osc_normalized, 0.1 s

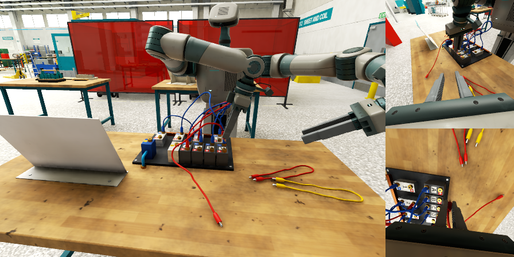R 550 17 1032, -5 -29 -96, 100 -1 -5, 13. L 704 237 1101, -31 -78 -55, -93 36 2, 34. Base. Camera 1271 -19 1327, -93 -12 -36, -13 99 0

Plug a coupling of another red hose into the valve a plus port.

[-0.052, 0.015, -0.064, -0.094, -0.019, -0.011, 0.99, -0.001, 0.003, 0.000, 0.000, 0.000, 0.000, 0.46, 0.000, 0.000, 0.000]
